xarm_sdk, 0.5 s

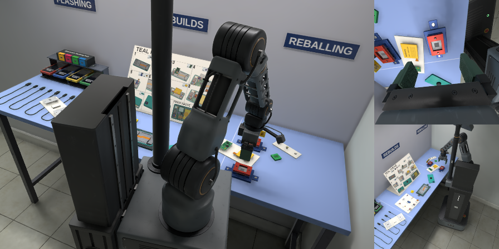R 232 332 135, 0 0 -100, -20 -98 0, 94. Base. Camera 114 -490 790, -12 81 -58, 98 19 6
arm.set_servo_cartesian([232.0, 332.2, 135.1, 180.0, 0.0, -11.8])
arm.set_gripper_position(848)
base.move(0.0, 0.0, 0.0)

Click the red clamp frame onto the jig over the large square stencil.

finish()
